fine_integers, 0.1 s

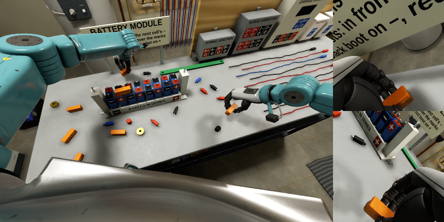R 450 -228 67, 0 0 -100, 63 77 0, 15, tips 14 30 124, 23 60 125, 6 60 125. L 626 298 60, 0 0 -100, -47 -88 0, 15, tips 15 -31 124, 24 -60 126, 7 -61 125. Base. Camera 119 9 538, 51 7 -86, 14 -99 0
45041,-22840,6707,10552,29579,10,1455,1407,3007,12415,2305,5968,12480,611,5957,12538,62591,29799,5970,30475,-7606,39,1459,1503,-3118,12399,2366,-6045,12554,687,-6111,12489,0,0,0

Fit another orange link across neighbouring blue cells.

44708,-23011,10136,12664,28751,-7,40,1608,5407,11615,2204,5068,12180,537,4577,11908,61429,26620,7831,29800,-9654,94,0,1750,-5492,11462,2128,-4643,12049,593,-4986,11996,-1,0,-2
